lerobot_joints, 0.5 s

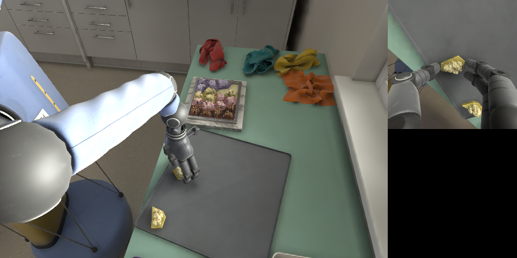R joints 133 37 -129 127 -62 20 -130, 611 -200 40, 0 0 -100, 55 -84 0, 55, tips 0 -40 177, 15 38 179, -15 38 178. Torso joints 466. Base. Camera 634 -766 835, 3 69 -73, 100 -8 -3
{"j1.pos": 132.9, "j2.pos": 37.4, "j3.pos": -129.2, "j4.pos": 127.2, "j5.pos": -62.2, "j6.pos": 19.7, "j7.pos": -130.2, "grip.pos": 36, "thumb_x.pos": 0.0, "thumb_y.pos": -39.6, "thumb_z.pos": 176.6, "index_x.pos": 15.2, "index_y.pos": 38.5, "index_z.pos": 178.5, "middle_x.pos": -15.2, "middle_y.pos": 38.2, "middle_z.pos": 178.4, "t1.pos": 466.3, "forward.pos": 0.0, "left.pos": 0.0, "turn_left.pos": 0.0}

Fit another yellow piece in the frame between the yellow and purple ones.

{"j1.pos": 132.2, "j2.pos": 37.7, "j3.pos": -128.5, "j4.pos": 127.2, "j5.pos": -62.9, "j6.pos": 19.3, "j7.pos": -130.2, "grip.pos": 17, "thumb_x.pos": 0.0, "thumb_y.pos": -28.6, "thumb_z.pos": 176.5, "index_x.pos": 15.2, "index_y.pos": 26.8, "index_z.pos": 178.0, "middle_x.pos": -15.2, "middle_y.pos": 27.3, "middle_z.pos": 177.8, "t1.pos": 466.2, "forward.pos": 0.0, "left.pos": 0.1, "turn_left.pos": 0.0}
